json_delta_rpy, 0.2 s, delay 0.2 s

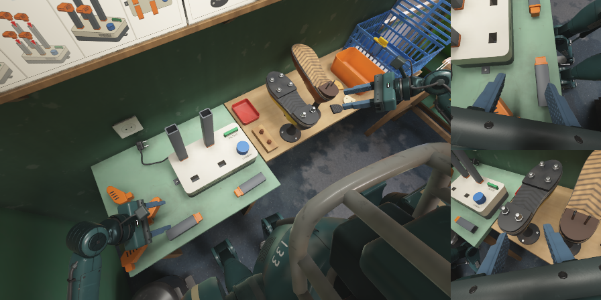R 384 -410 246, 54 56 -62, 71 -70 -1, 52. L 331 259 145, 7 -60 -80, -96 16 -21, 60. Base. Camera 169 149 797, 37 -21 -90, -45 -89 2

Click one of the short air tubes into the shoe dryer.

{"left": {"position": {"x": -15.1, "y": 9.2, "z": -29.9}, "rotation": {"roll": -5.8, "pitch": 5.9, "yaw": 5.8}}}
